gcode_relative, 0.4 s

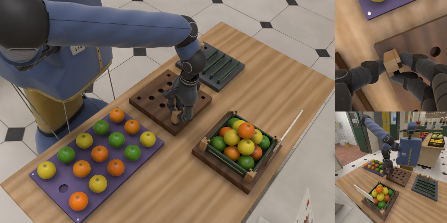R 663 -111 78, -7 1 -100, -81 58 6, 9, tips 0 -18 176, 15 20 178, -15 9 175. Base. Camera 914 -778 945, -26 58 -77, 87 49 8

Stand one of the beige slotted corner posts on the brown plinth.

G91 G1 X-0.5 Y-0.3 Z-9.2 A0.0 B0.0 C0.0 S0.0
